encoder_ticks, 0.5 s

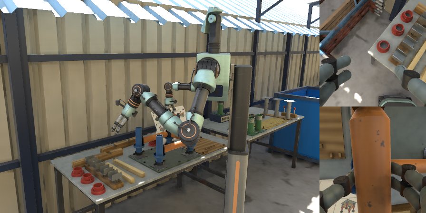R joints -2 56 94 61 -94 -54, 398 -497 288, -7 7 -99, 54 84 2, 40, tips 0 -29 145, 12 28 147, -12 28 147. L joints 5 33 128 30 -96 110, 501 318 418, 52 0 -85, 0 -100 0, 62, tips 0 40 145, 12 -39 146, -12 -39 146. Torso joints 873. Base. Camera -13 1542 827, 23 -95 -22, -97 -24 1
2030,2688,3113,2737,978,1431,40,0,-29,145,12,28,147,-12,28,147,2105,2428,3506,2386,953,3301,62,0,40,145,12,-39,146,-12,-39,146,873,0,0,2048

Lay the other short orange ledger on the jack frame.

2223,2348,3098,2392,829,1382,25,0,0,133,12,4,139,-12,4,139,2102,2434,3508,2391,957,3305,62,0,40,145,12,-39,146,-12,-39,146,873,0,0,2048
